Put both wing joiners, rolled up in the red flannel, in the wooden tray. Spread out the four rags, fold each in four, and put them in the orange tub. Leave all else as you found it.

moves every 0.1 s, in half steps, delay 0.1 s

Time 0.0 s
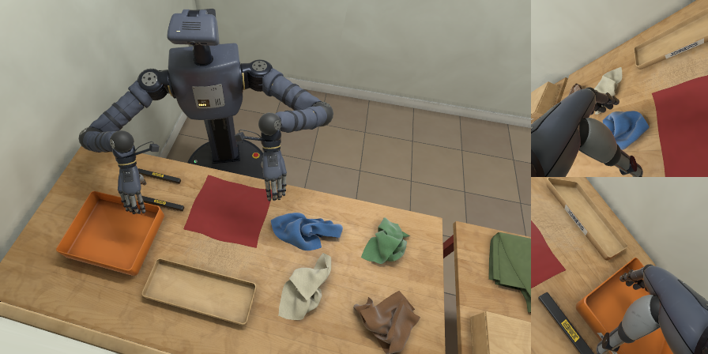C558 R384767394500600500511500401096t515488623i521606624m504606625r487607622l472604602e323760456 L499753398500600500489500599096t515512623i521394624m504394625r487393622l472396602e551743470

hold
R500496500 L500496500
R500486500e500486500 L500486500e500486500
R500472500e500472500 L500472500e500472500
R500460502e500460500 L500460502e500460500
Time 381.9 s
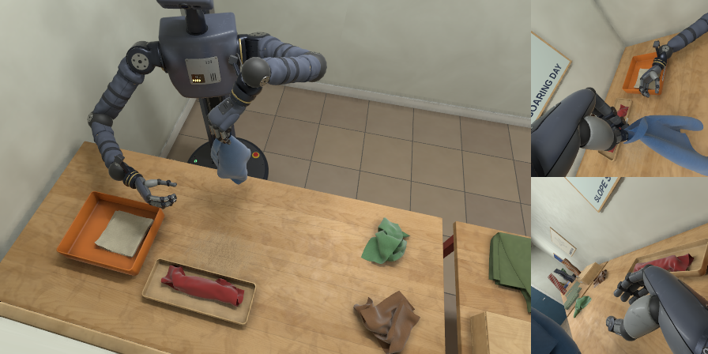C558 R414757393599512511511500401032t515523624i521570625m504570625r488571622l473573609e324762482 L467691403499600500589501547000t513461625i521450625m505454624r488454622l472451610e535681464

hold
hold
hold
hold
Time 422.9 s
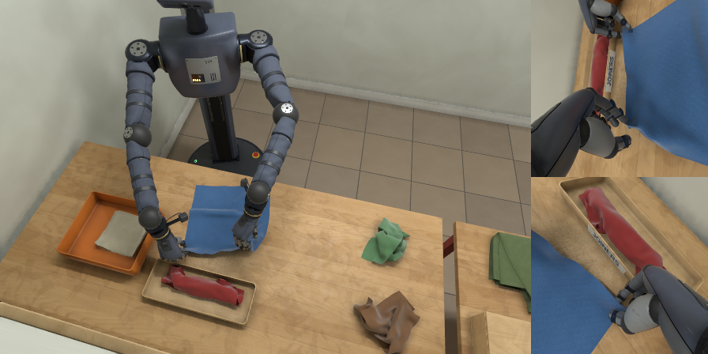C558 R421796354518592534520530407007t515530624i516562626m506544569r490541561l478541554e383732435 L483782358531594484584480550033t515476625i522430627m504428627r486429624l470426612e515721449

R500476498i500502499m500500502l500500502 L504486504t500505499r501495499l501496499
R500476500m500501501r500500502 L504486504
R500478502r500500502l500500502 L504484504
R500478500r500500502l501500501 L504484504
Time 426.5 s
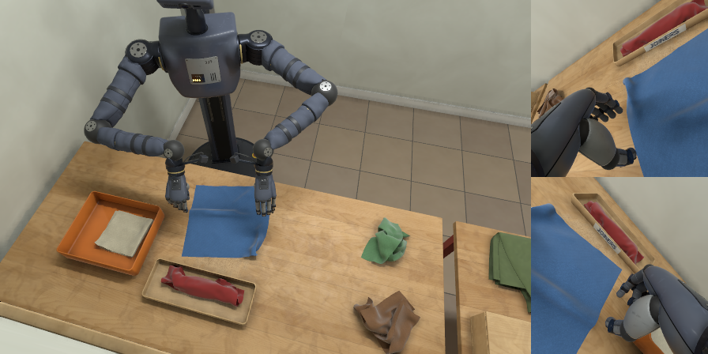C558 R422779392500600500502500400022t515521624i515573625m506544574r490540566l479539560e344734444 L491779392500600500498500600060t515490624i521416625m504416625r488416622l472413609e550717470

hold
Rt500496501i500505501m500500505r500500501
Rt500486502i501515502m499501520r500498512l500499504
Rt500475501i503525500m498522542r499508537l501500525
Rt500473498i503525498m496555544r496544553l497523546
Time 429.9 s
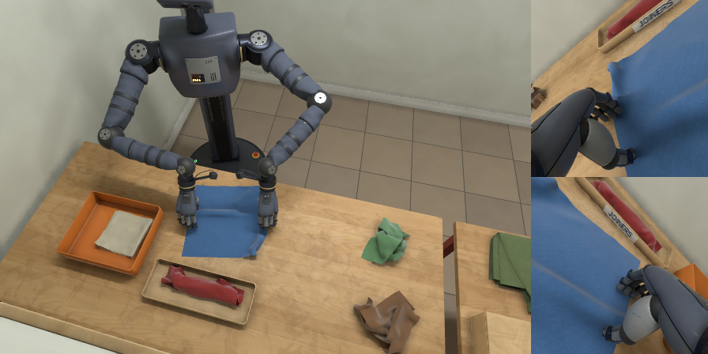C558 R426800389500600500496500400060t515509625i521584626m504584626r488585622l472587609e352744445 L494800388500600500503500600060t515490624i521416625m504416625r488416622l472413609e547727469

R498500500
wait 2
L500500500
R500502502 L500502500
R500504500 L500504500
hold
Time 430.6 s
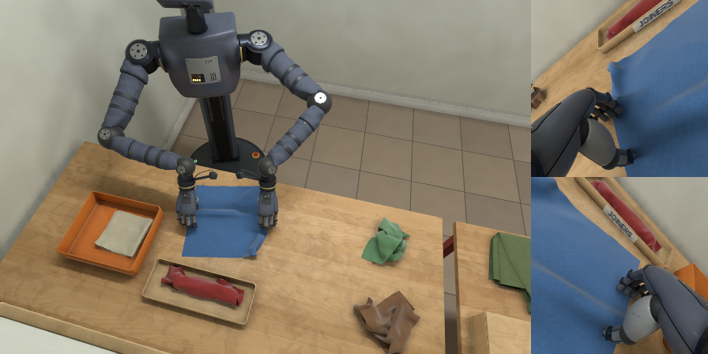C558 R426800389500600499496499400060t515509625i521584626m504584626r488585622l472587609e352744445 L494800388500600500503500600060t515490624i521416625m504416625r488416622l472413609e547727469

R500502500 L500502500
R500502502 L500502500
R500504502 L500504500
Rm500501500
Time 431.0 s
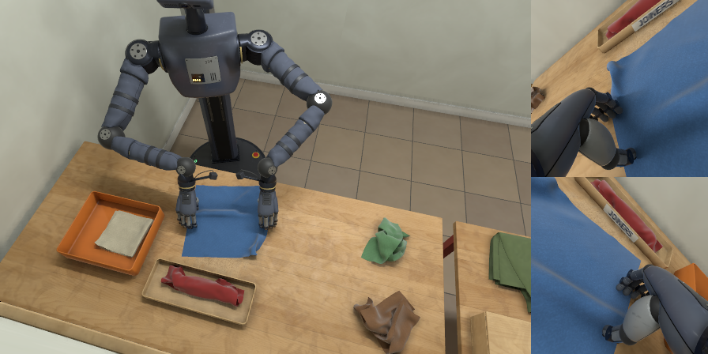C558 R426801389500600499496499400060t515509625i521584626m504584626r488585622l472587609e352744445 L494801388500600500503500600060t515490624i521416625m504416625r488416622l472413609e547728469

R500506500
L500504500
hold
Lm500499501
hold
Rt500504500i500496500m500495500r500495500l500494500 Lt500494500i500505500m500505500r500505500l500505500
hold
Ri500495500m500495500r500495500l500495500 L500506500t500494500i500505500m500505500r500505500l500505500
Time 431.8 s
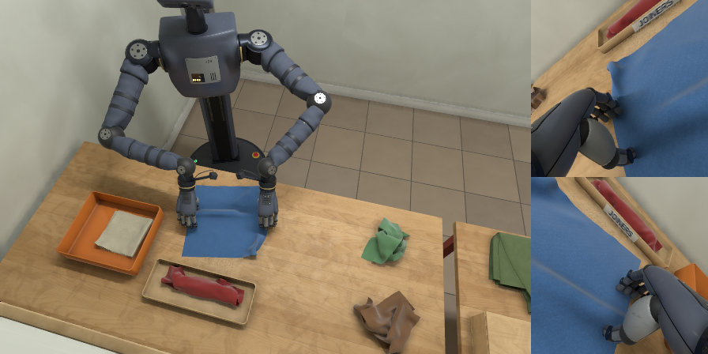C558 R426801389500600499496499400057t515510625i521582626m504582625r488582622l472583609e352744445 L494801388500600499503501600055t515488624i521418625m504418625r488418622l472416609e547728469

Rt500504500i500495500m500495500r500495500l500495500 Lt500495500i500505500m500505500r500505500l500505500
Rt500504500i500495500m500495500r500495500l500495500 Li500505500m500505500r500505500l500505500
Rt500504500i500495500m500495500r500495500l500495500 Lt500496500i500505500m500505500r500505500l500505500
Rt500505500i500494500m500495500r500495500l500495500 Lt500496500i500505500m500505500r500505500l500505500
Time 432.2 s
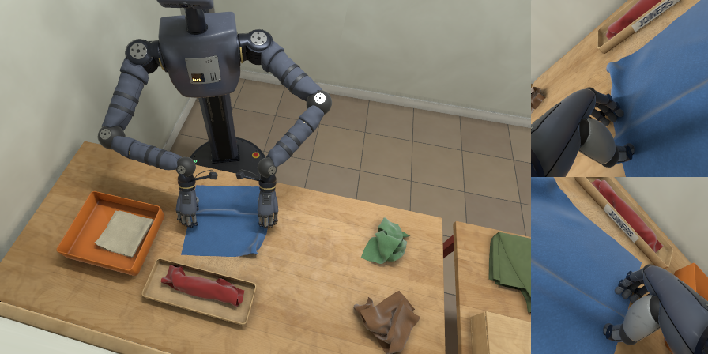C558 R426801389500600500496500400049t515512625i521576626m504576625r488576622l472577609e352744445 L494801388500600499503501600045t515484624i521423625m504424625r488424622l472423609e547728469

Ri500494500m500495500r500495500l500495500 Li500505500m500505500r500505500l500505500
Rt500505500i500494500m500495500r500495500l500495500 Lt500496500i500505500m500505500r500506500l500505500
Rt500506500i500494500m500495500r500495500l500495500 Lt500496500i500505500m500505500r500505500l500505500
Ri500494500m500495500r500495500l500495500 L500508502t500496500i500505500m500505500r500506500l500505500
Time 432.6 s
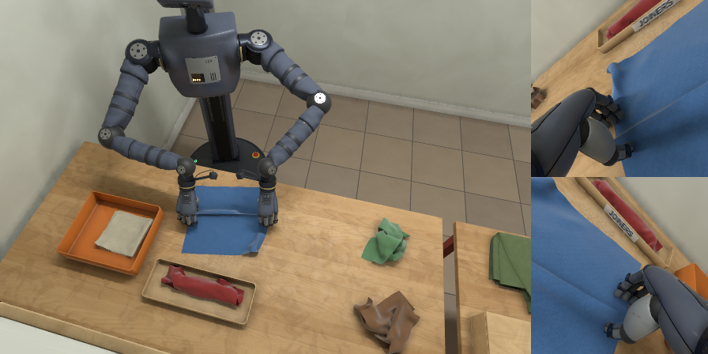C558 R426801390500600500496500400040t514514625i521569626m504570625r488570622l472571609e352744445 L494801388500600499503501600036t515480624i521428625m504430625r488431622l472429609e547728469

Rt501507500i500494500m500495500r500494500l500495500 Lt500496500i500505500m500505500r500506500l500505500
Rt501507500i500494500m500495500r500494500l500495500 Lt500496500i500506500m500505500r500506500l500505500
Rt500507500i500494500m500495500r500494500l500495500 L500506500t500495500i500506500m500505500r500506500l501506500
Rt500508500i500493500m500495500r500494500l500495500 Lt500495500i500506500m500505500r500506500l501506500
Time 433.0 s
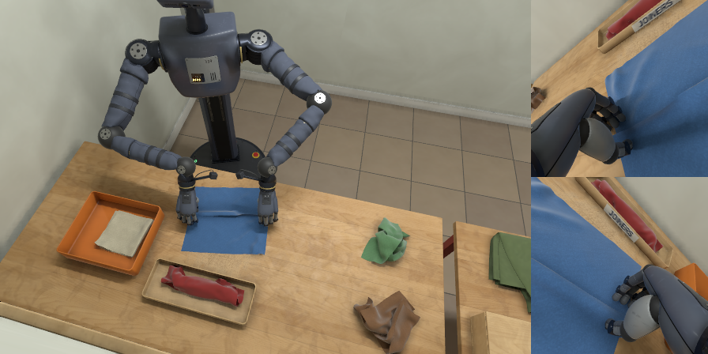C558 R426801390500600500496500400028t515520625i521562626m504564625r488563622l472564609e352744445 L494801388500600499503501600027t515477624i521433626m504437625r488438622l472435609e547728469

Rt500508500i500493500m500495500r500494500l501495500 L500508500t500495500i500506500m500505500r500506500l500505500
Rt500508499i500493499m500495500r500494500l501495500 Lt500495500i500506500m500505500r500506500l500505500
Rt501509499i500492499m500495500r500494500l500495500 Lt500495500i500506500m500505500r500506500l500505500
Rt500508500i500493499m500495500r500494500l500495500 Lt500494500i500507500m500505500r500506500l500505500
